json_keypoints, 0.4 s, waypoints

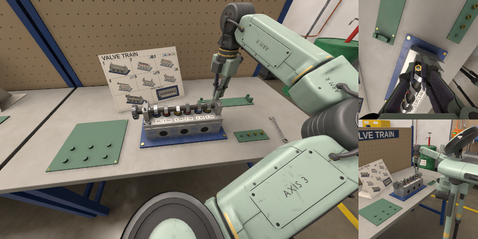R 660 -227 177, 0 0 -100, -92 -39 0, 12. Base. Head -7 45. Camera 237 -10 459, 70 -9 -70, -12 -99 0
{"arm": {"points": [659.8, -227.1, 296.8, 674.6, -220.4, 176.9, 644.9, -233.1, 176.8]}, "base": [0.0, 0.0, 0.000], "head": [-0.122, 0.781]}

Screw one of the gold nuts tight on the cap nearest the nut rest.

{"arm": {"points": [657.5, -228.0, 296.7, 670.2, -235.7, 176.8, 645.4, -219.9, 176.7]}, "base": [0.0, -0.1, 0.000], "head": [-0.121, 0.781]}
